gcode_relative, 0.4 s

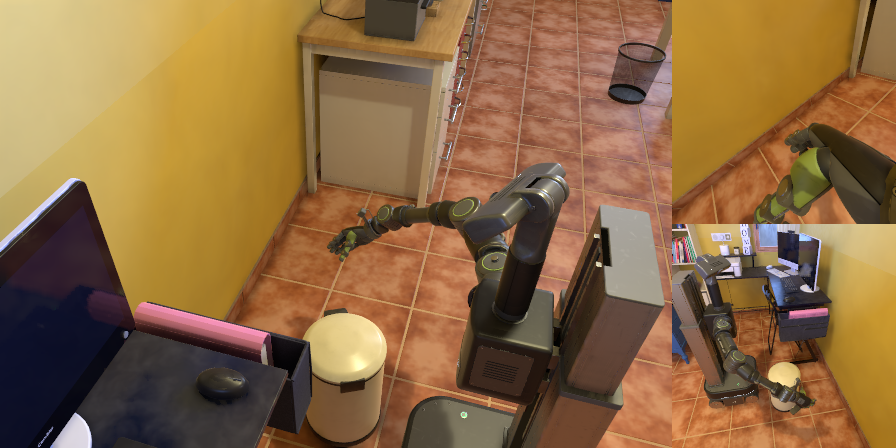R 539 -460 465, 43 69 -58, 58 -71 -41, 83, tips 16 -2 113, 25 100 110, 7 102 114, -11 102 110, -29 98 91. Camera 165 801 1730, 22 -72 -66, -96 -29 0

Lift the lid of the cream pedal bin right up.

G91 G1 X-26.7 Y17.2 Z-87.2
